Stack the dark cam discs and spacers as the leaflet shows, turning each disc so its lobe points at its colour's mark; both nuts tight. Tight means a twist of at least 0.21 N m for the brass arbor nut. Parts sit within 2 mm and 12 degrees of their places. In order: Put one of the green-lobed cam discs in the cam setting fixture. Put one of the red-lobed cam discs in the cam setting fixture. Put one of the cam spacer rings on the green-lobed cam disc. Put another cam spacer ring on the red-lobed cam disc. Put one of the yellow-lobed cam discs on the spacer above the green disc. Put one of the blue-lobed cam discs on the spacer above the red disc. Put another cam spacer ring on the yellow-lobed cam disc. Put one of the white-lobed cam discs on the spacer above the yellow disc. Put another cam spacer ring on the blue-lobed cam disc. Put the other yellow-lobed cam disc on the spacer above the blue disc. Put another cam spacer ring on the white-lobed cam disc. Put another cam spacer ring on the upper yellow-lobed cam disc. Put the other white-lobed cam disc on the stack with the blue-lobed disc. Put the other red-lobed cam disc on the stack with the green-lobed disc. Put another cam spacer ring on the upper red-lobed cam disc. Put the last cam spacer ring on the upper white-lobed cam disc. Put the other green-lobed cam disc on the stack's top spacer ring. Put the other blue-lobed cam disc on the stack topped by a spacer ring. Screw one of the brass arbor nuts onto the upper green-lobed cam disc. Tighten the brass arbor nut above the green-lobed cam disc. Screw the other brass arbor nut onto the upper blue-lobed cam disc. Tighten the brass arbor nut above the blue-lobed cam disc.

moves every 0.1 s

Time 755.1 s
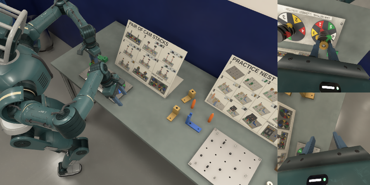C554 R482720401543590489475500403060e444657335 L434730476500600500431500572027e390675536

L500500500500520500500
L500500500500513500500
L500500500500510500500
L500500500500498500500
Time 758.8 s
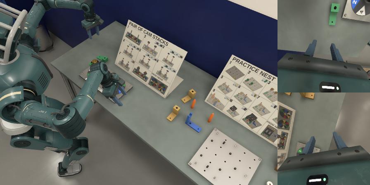C554 R482720401543590489475500403060e444657335 L427727532500600500432500426047e356679552

L496508529500461500500
L496508529500460500500e491500501
L497508529500460500500
L497508530500460500500
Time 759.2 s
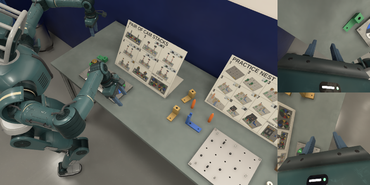C554 R482720401543590489475500403060e444657335 L426731545500600500484500401047e352680553

L496509531500461500500
L496509532501461500500
L496509533500461500500
L496509535500460500500
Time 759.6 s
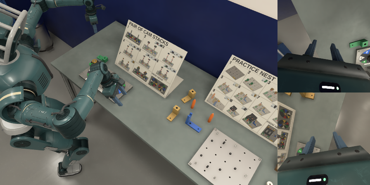C554 R482720401543590489475500403060e444657335 L424735558500600500540500408047e349682553

L496510539500460500500
L495511544501461500500e502500500
L494512548501463500500
L494511549500470500500
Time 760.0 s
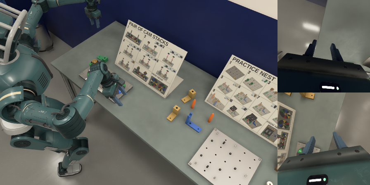C554 R482720401543590489475500403060e444657335 L421739577500600500582500443047e350683553

L495509547500478500500
L496505538501487500500
L497503526501495500500
L499501513
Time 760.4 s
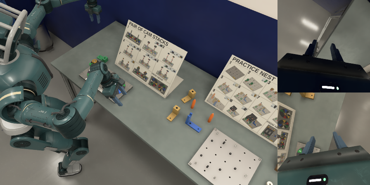C554 R482720401543590489475500403060e444657335 L419741591500600500590500457047e355684553

L500500504
hold
hold
B502499495
B508497482
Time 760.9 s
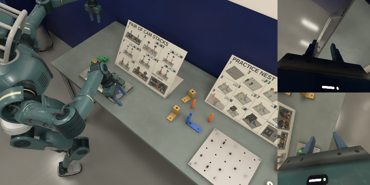C554 R482720400543590489474500403060e444657335 L420741591500600500590500457047e356684552

B516493463
B523490447
B527488438
B527488438
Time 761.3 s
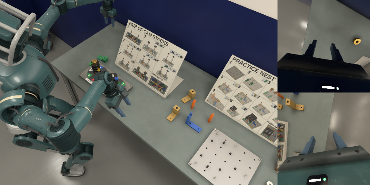C554 R488720382541590483461500408060e441657322 L452741579500600500583500444047e384684549

B524490446
B518493460
B509496479
hold
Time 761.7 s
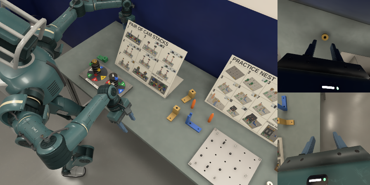C554 R491720364538590478450500413060e437657311 L480741564499600500576501435047e408684543

hold
hold
hold
hold
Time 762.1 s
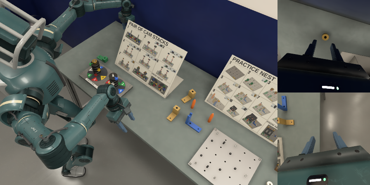C554 R491720364539590478451500413060e437657311 L479741565500600500576500435047e407684544

hold
hold
L502509500
L503517501500501500500
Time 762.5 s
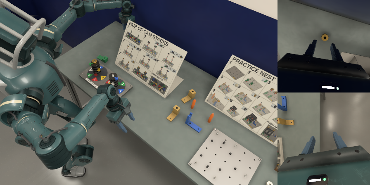C554 R491720364539590478451500413060e437657311 L480744565500600500576500435047e408684543

L504520501
L504517501
L503510500
hold
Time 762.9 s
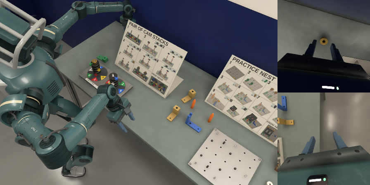C554 R491720364539590478451500413060e437657311 L481749565500600500575500434047e410687542

hold
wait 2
L500510499
L499520498
L499521499
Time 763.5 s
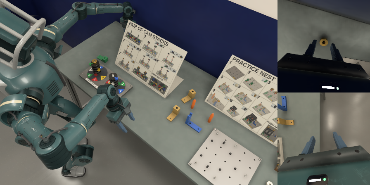C554 R491720364539590478451500413060e437657311 L481753565500600500575500434047e410688542

L500514500500500499470
L500507500
hold
hold
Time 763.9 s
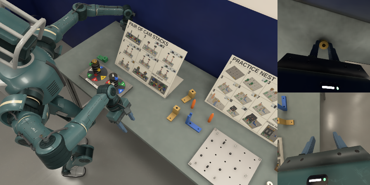C554 R491720364539590478451500413060e437657311 L481757565501600500575500434029e410690543

hold
hold
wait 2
L500491500
L499481499
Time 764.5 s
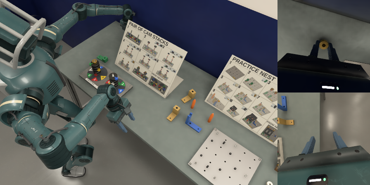C554 R491720364539590478451500413060e437657311 L481755565500600500575500434028e410689543

L494473495
L486471488500499500500
L475471478500497500500
L465471467500495501500
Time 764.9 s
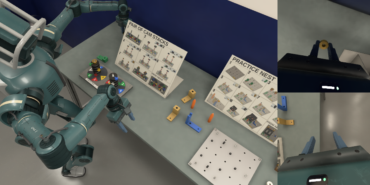C554 R491720364539590478451500413060e437657311 L473743558501600501577500436028e401686546

L461472458500492501500
L463475453499490500500
L467478449499488500500
L471480445499486501500
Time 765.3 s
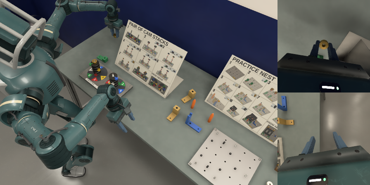C554 R491720364539590478451500413060e437657311 L459733538501600501586499449028e385686550

L477482441499484501500
L483483439499483501500
L490485437499483501500e518490497
L497487435499484500500e529486494
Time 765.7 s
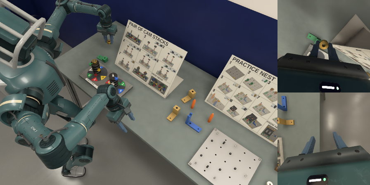C554 R491720364539590478451500413060e437656311 L453726513501600501596500471028e387684549

L503489434499484500500e538484491
L507491435499484500500
L510493435499485501500
L512496434499487501500
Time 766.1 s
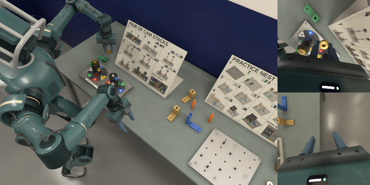C554 R491720364539590478451500413060e437657311 L456723486500600501600500492028e405678544

L514497434499489500500e554483468
L514499435499491500500e551483463
L513500438499493499500
L511501443499495499500
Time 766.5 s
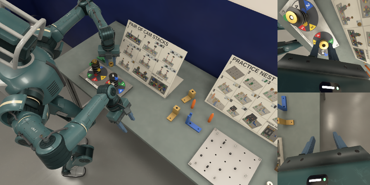C554 R491720364539590478451500413060e437657311 L462722460501600500600499504028e426671529

L508502456
L505502470
L502501485
hold
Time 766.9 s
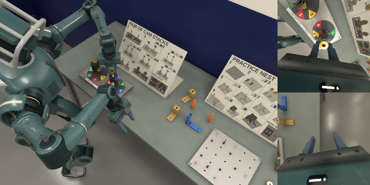C554 R491720364539590478451500413060e437657311 L463723450501600500600499505028e435670519

hold
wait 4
L501505500500500501500
L502509500
L501510500500500501500
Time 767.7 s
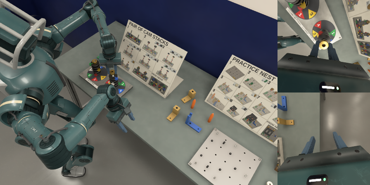C554 R491720364539590478451500413060e437657311 L464725450500600500600500505028e436671519

L501507500
L500506500
L500506500
L500504500
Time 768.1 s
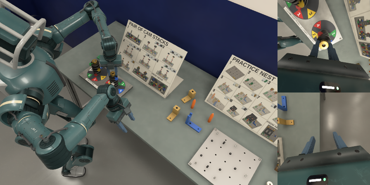C554 R491720364539590478451500413060e437657311 L464728450500600499600500505028e436672519

hold
hold
L500501500500514500500
L500502500500529500500e500501501
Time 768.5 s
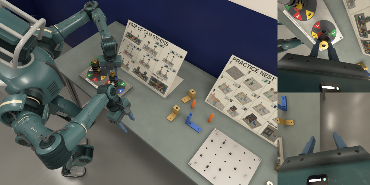C554 R491720364539590478451500413060e437657311 L464728450500600500600500493028e436673519

L500502500500543500500
L500502500500551500500
L500502500500556500500
L501502500500557500500e501505500
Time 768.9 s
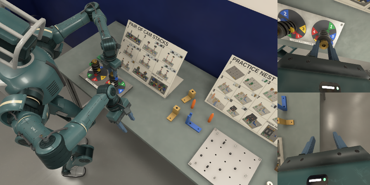C554 R491720364539590478451500413060e437657311 L464728450500600500570500428028e437674519

L501502500500558500500
L501502500500558500500
L501502500500558500500
L501502500500557500500e501504500
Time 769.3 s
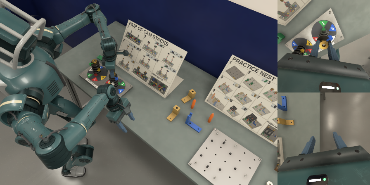C554 R491720364539590478451500413060e437657311 L464728450500600500495500400028e437677519

L501502500500557500500
L501502500500558501500
L501502499500558501500e501505500
L501502499499558500500
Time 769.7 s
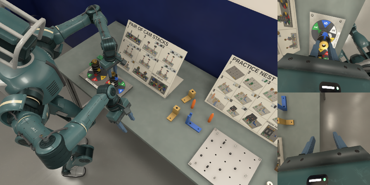C554 R491720364539590478451500413060e437657311 L464728450500600501424500436028e437678519

L501502499499558500500
L501502499499557501500e501503499
L501502499500557501500
L501501499500558500500
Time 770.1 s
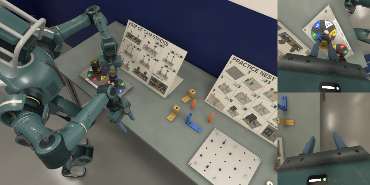C554 R491720364539590478451500413060e437657311 L464728450500600500401500512028e438680519

L500501499499558500500
L500501499499558501500
L500501499500557501500e501502499
L500501499500557500500
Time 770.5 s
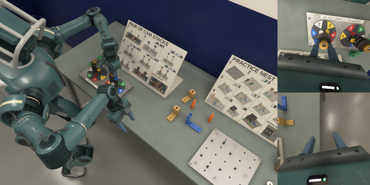C554 R491720364539590478451500413060e437657311 L464728450500600500441500581028e438682519

L500501499500558500500
L500501499500558500500
L500501499499557500500e500501500
L500501499500557501500
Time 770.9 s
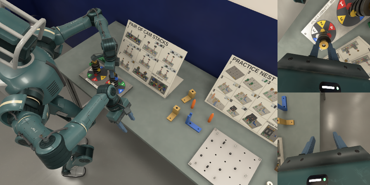C554 R491720364539590478451500413060e437657311 L464728450500600500519500598028e438683519

L499501499500557501500
L499501500499556501500
L500501500499548500500
L500501500499537500500
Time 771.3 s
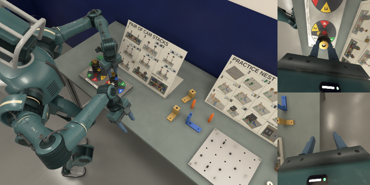C554 R491720364539590478451500413060e437657311 L464728450500600500580500560028e438685519

L500501500500521500500e500500500
L500501500500508500500
hold
hold
L500500500
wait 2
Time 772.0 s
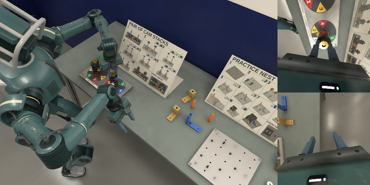C554 R491720364539590478451500413060e437656311 L464728450500600500587500550028e438685519

hold
L500501500500486500511
L500501500500471500500
L500501500500457500500
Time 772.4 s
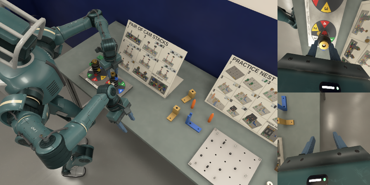C554 R491720364539590478451500413060e437656311 L464729450500600500570500571039e438685519

L500501500500449500500
L500500500500444500500e499494501
L500500500500443500500
L500499500500442500500
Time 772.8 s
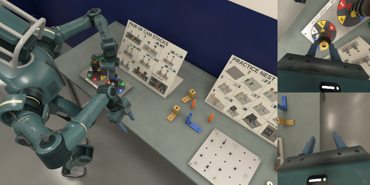C554 R491720364539590478451500413060e437656311 L464729450500600500498500600039e438683519

L500500500500443500500
L500500500500443500500
L500500500501443500500e500496500
L500500500501443500500
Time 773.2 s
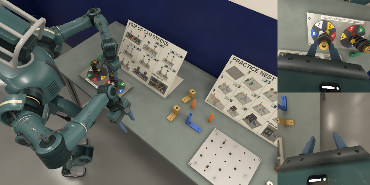C554 R491720364539590478451500413060e437656311 L464729450500600500425500566039e438683519

L500500500500443500500
L500500500500443500500e499496501
L500500501500443500500
L500500500501442500500
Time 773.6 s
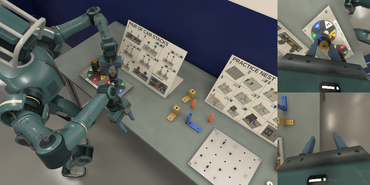C554 R491720364539590478451500413060e437656311 L464729450500600500400500490039e438681519

L500500500500442500500e499494500
L500499500500443500500
L500499500500443500500
L500500500500443500500
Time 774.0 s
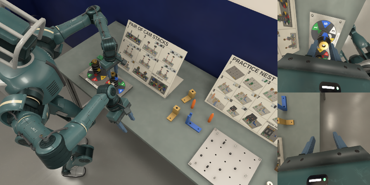C554 R491720364539590478451500413060e437656311 L464728450500600500440500420039e437679519

L500500500500443500500
L500500500501443500500e500494499
L500500500501443500500
L500500500500443500500
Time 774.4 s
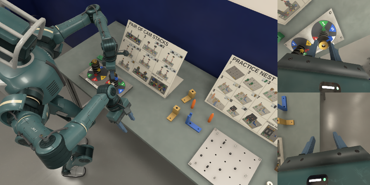C554 R491720364539590478451500413060e437656311 L464729450500600500517500401039e437677519

L500500500500443500500e498494502
L500500500500443500500
L500500500500443500500
L500500500500442499500
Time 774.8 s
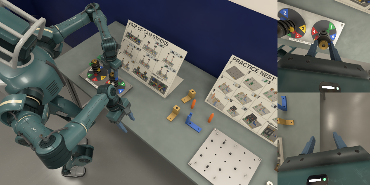C554 R491720364539590478451500413060e437656311 L464729450499600500584500446039e437676519

L500500500501444500500
L500500500501452500500e499493500
L500500500500463500480
L500500500500479500500
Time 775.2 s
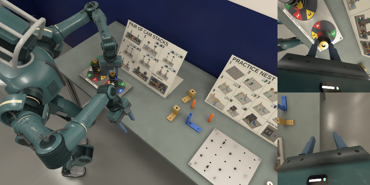C554 R491720364539590478451500413060e437656311 L464728450500600500600501506032e437673519

L500500500500492500500
L500500500
hold
hold
L500500500500514500500
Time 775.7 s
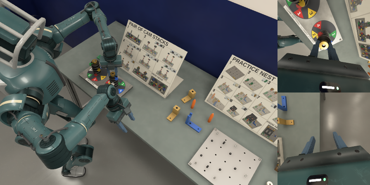C554 R491720364539590478451500413060e437656311 L464729450499600500600501509028e437673519

L500500500500529500500
L500500500500543500500
L500500500499552500500e500502500
L500500500499556500500
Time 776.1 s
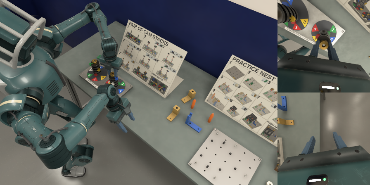C554 R491720364539590478451500413060e437656311 L464729450499600500589500454028e437675519

L500500500500557500500
L500500500500557500500
L500500500500558500500
L500500500500558500500e501503499
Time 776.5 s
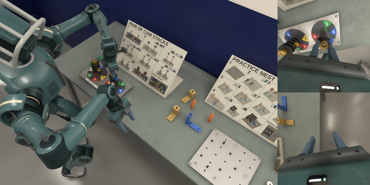C554 R491720364539590478451500413060e437656311 L464729450500600500527500404028e437677520

L500500500500557500500
L500500500500557501500
L500500500500557501500
L500500500499557500500e500503500
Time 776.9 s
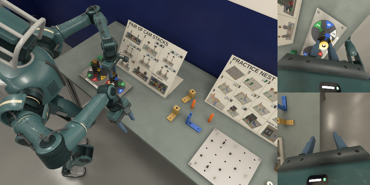C554 R491720364539590478451500413060e437656311 L464729450499600500448500415028e438679519

L500500500499558500500
L500500500500558500500
L500500500500557500500
L500500500500557501500e500502501
